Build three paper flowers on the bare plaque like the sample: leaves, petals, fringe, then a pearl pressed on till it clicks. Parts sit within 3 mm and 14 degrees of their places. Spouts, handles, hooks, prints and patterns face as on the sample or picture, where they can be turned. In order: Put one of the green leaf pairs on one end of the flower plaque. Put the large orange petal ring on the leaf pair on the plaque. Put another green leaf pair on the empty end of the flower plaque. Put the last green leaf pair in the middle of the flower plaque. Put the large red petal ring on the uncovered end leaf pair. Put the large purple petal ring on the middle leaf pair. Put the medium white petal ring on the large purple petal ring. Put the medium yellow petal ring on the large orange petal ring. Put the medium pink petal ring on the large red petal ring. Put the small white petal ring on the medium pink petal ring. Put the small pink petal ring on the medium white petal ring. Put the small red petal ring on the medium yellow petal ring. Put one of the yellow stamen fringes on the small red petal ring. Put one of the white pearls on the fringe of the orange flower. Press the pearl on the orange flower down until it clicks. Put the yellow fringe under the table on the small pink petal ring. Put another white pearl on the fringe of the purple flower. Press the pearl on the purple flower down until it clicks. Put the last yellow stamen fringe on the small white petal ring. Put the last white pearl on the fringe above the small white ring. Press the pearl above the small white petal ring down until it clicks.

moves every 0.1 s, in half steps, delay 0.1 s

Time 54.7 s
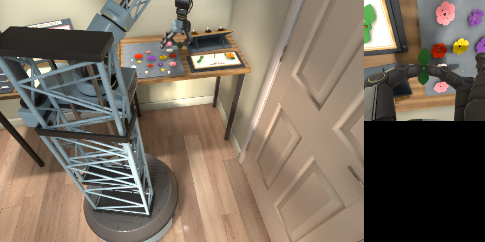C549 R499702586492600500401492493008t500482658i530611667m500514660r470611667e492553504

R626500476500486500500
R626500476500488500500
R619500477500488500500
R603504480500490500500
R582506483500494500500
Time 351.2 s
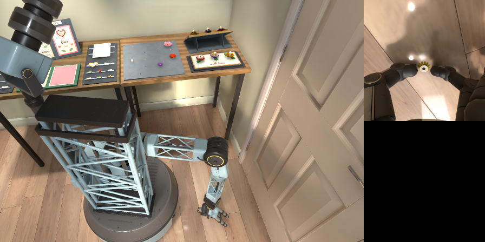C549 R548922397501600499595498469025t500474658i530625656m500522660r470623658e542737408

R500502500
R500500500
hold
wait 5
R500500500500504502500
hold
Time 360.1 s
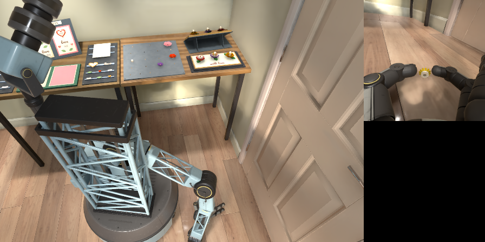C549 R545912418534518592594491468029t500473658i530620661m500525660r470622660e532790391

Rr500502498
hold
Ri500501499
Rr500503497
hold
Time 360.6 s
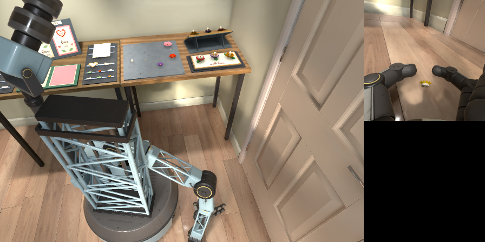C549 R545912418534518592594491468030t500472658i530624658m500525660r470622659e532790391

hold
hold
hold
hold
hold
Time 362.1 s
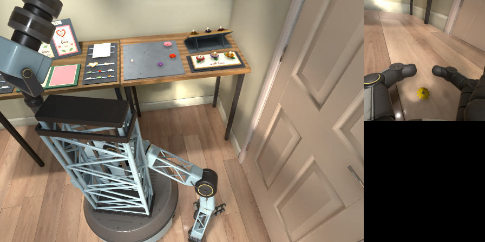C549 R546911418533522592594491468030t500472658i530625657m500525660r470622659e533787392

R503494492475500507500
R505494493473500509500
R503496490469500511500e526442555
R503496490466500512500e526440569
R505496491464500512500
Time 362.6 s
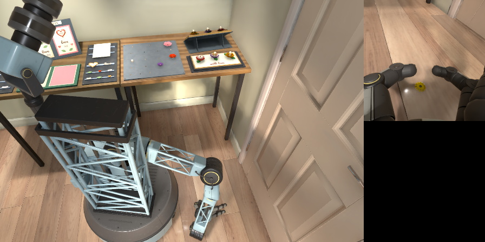C549 R546910415531548582595491470030t500472658i530625657m500526660r470622659e539774401

R505496491462500512500
R505496489460500514500
R505498491458502513500
R505500491458502513500
R505502491458500513500
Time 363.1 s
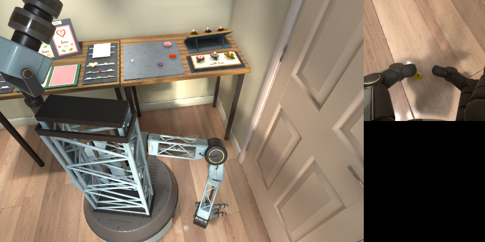C549 R547911412524577559596492472030t500472658i530625657m500526660r470622659e544758422

R507502491458500513500
R507502493460500512500e491478612
R507502493462500512500e486486607
R505506494464500512500e485492595
R505508494466500512500
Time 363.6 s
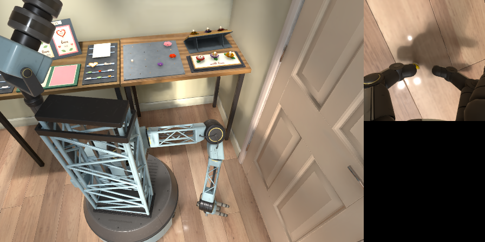C549 R548912409514595529596494474030t500472658i530625657m500526660r470622659e543750449

R505506494469500509500
R502510496473500509500
R504508498477500507500
R504508498481500506500
R502506498486500502500e494500521
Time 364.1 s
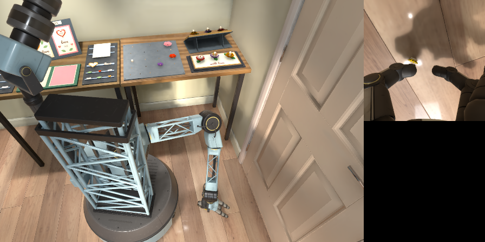C549 R549914407506600507597496475030t500472658i530625657m500526660r470622659e539750467

R500506498492500501500
R500502498496500502500
Re500494496
hold
hold
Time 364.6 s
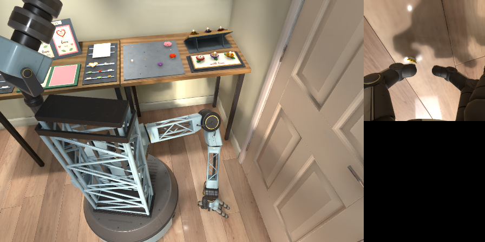C549 R549915406504600499597496476030t500472658i530625657m500526660r470622659e538749469

hold
hold
R495508493500504500500
R489514489500508500500
R491516493
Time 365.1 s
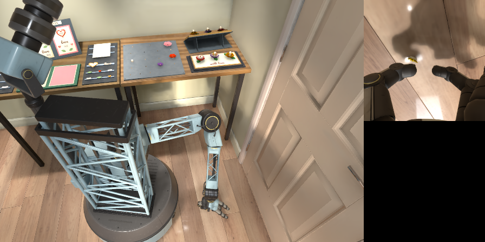C549 R548916405504600499596496474030t500472658i530625657m500526660r470622659e538750469

R498514500500502500500
R504512504
R506506505
R505500507
R505498507
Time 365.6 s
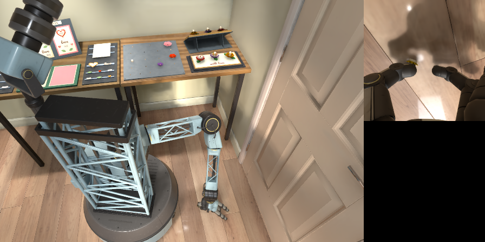C549 R548919405504600499596496472030t500472658i530625657m500526660r470622659e539752468

R507500507
R507500507
R505500509
R505500509
R505502507
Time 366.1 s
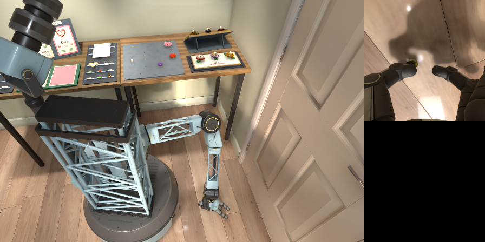C549 R550919407504600499596496472030t500472658i530625657m500526660r470622659e538752468

R505500507
R505496507
R504492504
R498488498
R491486493
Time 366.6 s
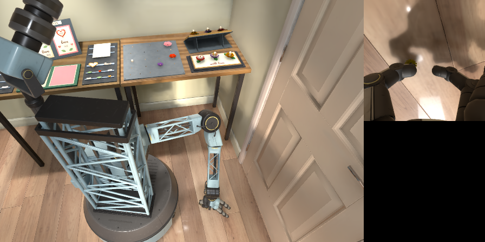C549 R551918409504600499596496472030t500472658i530625657m500526660r470622659e538751469

R485486504
R480490516e500478498
R474496515e500486498
R475500505e501498506
R482502502e497506508
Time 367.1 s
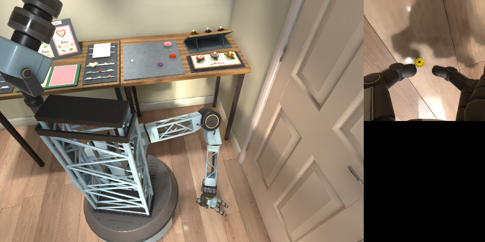C549 R547915411504600499596496472030t500472658i530625657m500526660r470622659e538747470

R496500500
hold
hold
hold
hold
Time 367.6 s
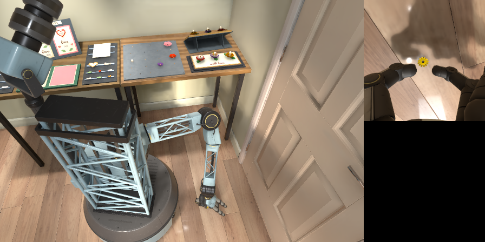C549 R545916411504600499596496472030t500472658i530625657m500526660r470622659e538747471

R500508502500502500500
R500516504
R500520504500502500500
R500518502500504500500
R500514500
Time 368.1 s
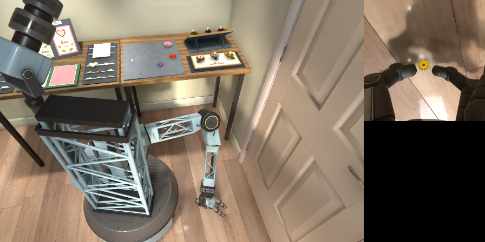C549 R545919411504600499595496470030t500472658i530625657m500526660r470622659e538750471

R500510500
hold
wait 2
R500500500
R500502502
R500504502
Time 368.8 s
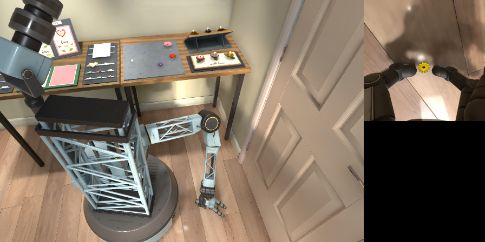C549 R545921411504600499595496469030t500472658i530625657m500526660r470622659e538752470

R500506500
R500508500
R500506500
R500498500t500499501
hold
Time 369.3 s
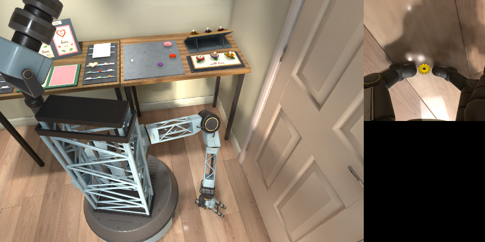C549 R545922412504600499595496469029t500473657i530625657m500526660r470622659e538753470

R502500500
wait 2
R500500500
Rt500502500m500498500r500503497
R500500498500498500500i500498502m500498499r500501499
R502500496500498502500i500495504m500498499r500499500
Ri500494505m500498499r500499500
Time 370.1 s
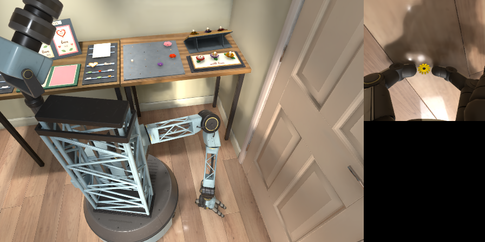C549 R545922411504600499595496470028t500473658i530624657m500524660r470622660e538753470

Ri500494505r500500499
Ri500496503r500502498
Ri500506495m500501501r500509492
Rm500501501r500510491
hold
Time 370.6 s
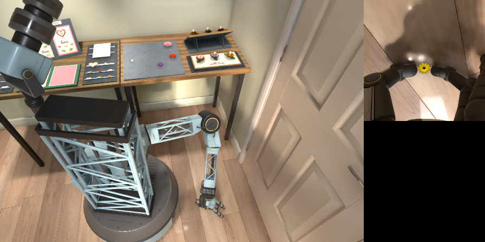C549 R545922411503600499595497470026t500474658i530618662m500523659r470616664e538753469

Rt500502500i500502498m500498500r500506495
Rt500501500m500499500
Ri500497503m500498499r500502498
Rt500501499i500495505m500498499r500499501
Ri500493506r500497502
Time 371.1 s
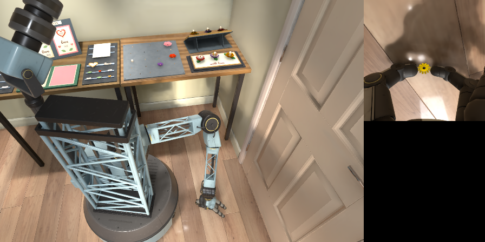C549 R545922411503600499595497470024t500475658i530624657m500522660r470623658e538753469

Rt500503500i500502498m500498501r500502498
Rt500501500i500503497m500499500r500501499
Ri500501499r500499501
Rt500501500i500496503m500498499r500495504
Ri500495504
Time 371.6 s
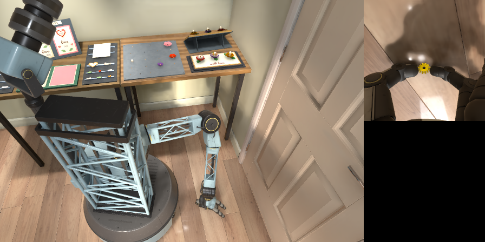C549 R545922411503600499595497470021t500476657i530622659m500521660r470623659e538753469

Ri500495504r500496503
Rr500497502
hold
hold
hold
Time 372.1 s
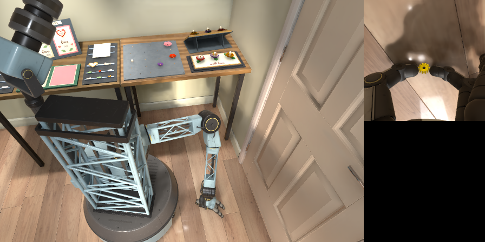C549 R545922411503600499595497470020t500476658i530616664m500520659r470616664e538753469

hold
R498498500
hold
R500498500
R500496500m500499500
hold
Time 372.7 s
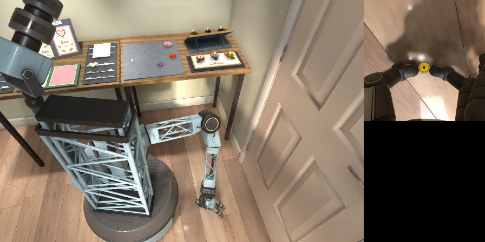C549 R545921411503600499595497470020t500477658i530616664m500520659r470616664e538752469

R500496500m500499500
R500496500t500501500
R502494500m500499500
R500494500
R500494500m500499500
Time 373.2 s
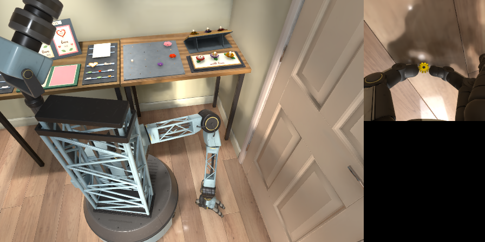C549 R545920411503600499595497470019t500477658i530616664m500519659r470616664e538751470

Rt500501500
R500498500
Rm500499500
hold
Rr500501500
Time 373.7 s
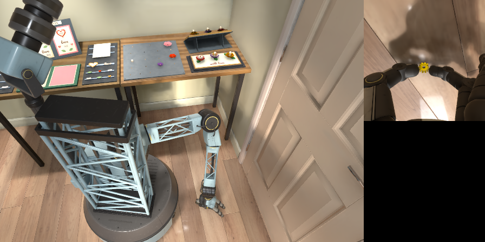C549 R545919411503600499595497470018t500477658i530616664m500519660r470616664e538750470

Ri500501499r500502499
Ri500502498r500502499
Ri500503498r500502498
R500498500i500503498r500502498
R500492500i500503498r500503498
R500478500e503476494
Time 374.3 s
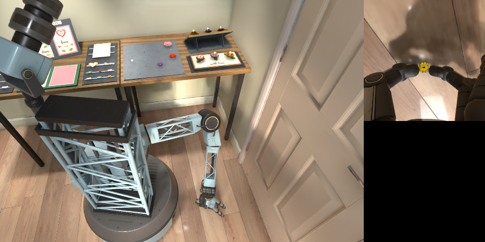C549 R545919411503600499595497470018t500477658i530619662m500519660r470618662e538750470

R500462500e503460494
R502452500i500501499e502450496
R500448500r500500499e500450500
R500450500r500501499e500452502
R500452500r500501499e500454500
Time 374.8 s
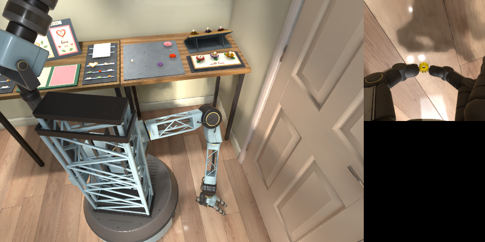C549 R545909411503600499595497470018t500477658i530621660m500519660r470621660e538739469

R500454500e500456500
R500454500e500456500
R498458500e502456498
R500460500e502458496
R500468500e502468498
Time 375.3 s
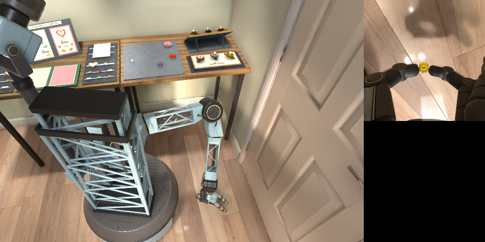C549 R545896411503600499595497470018t500477658i530621660m500519660r470622659e538727469

R500482500e500484500
Re500496500
hold
hold
hold
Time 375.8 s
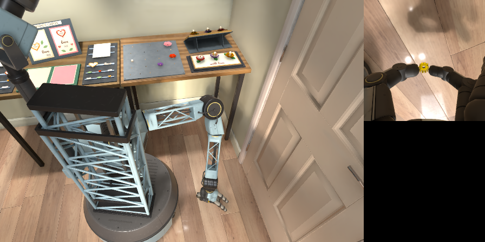C549 R545892411503600499595497470018t500477658i530621660m500519660r470622659e538723469

hold
R500496500
R500490500e500490500
R500482500e500482500
R500476500e500476500
R500470500e500472500
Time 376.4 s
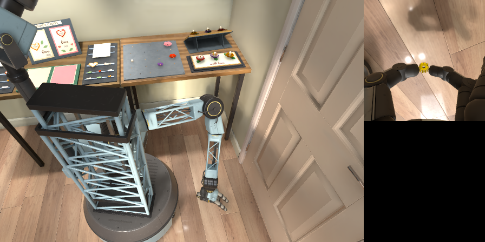C549 R545890411503600499595497470018t500477658i530621660m500519660r470622659e538720469

R500464500e500464500
R500458500e500460500
R500454502e500456500
R500446502e500448500
R498452500e500452500
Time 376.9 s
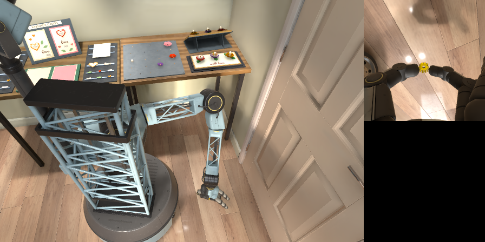C549 R545881411503600499595497470018t500477658i530621660m500519660r470622659e538710469

R500456498e500458500
R500458500e500458500
R500460500e502458498
R500458500e500458500
R500458500e500460500
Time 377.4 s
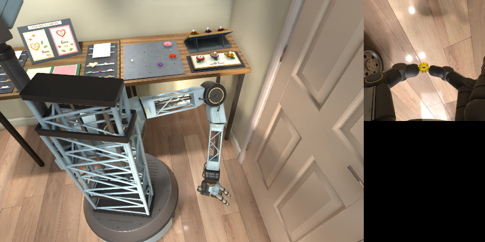C549 R545867411503600499595497470018t500477658i530621660m500519660r470622659e538698469

R500458500e500460500
R500454500e500456498
R500458500e500460498
R500466500e500468500
R498464500e500464500
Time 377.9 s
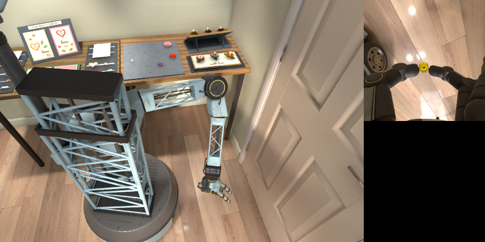C549 R545855411503600499595497470018t500477658i530621660m500519660r470622659e538686469

R500458500e500460498
R500462500e500464498
R500468500e500468500
R500468500e500470500
R500464500e500466500
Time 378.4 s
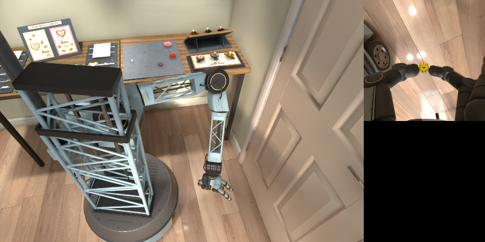C549 R545846411503600499595497470018t500477658i530621660m500519660r470622659e538676469

R500462500e500464500
R500462500e502460498
R500458500e500458500
R500456500e500458500
R500456500e500456500
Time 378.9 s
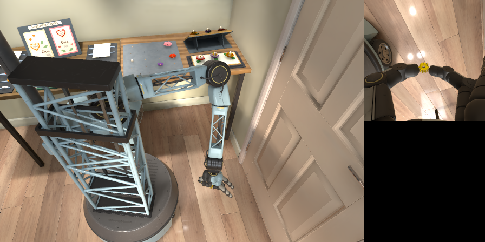C549 R545835411503600499595497470018t500477658i530621660m500519660r470622659e538666469

R500458500e500458500
R500460500e500462500
R500458500e500460500
R500454500e500454500
R500454500e500454500
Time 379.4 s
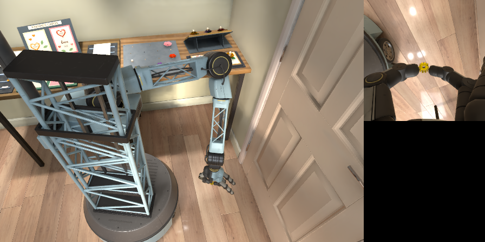C549 R545824411503600499595497470018t500477658i530621660m500519660r470622659e538655469

R500458500e502456498
R498458500e500458500
R498458500e500460500
R500454502e500456500
R500454500e500454500
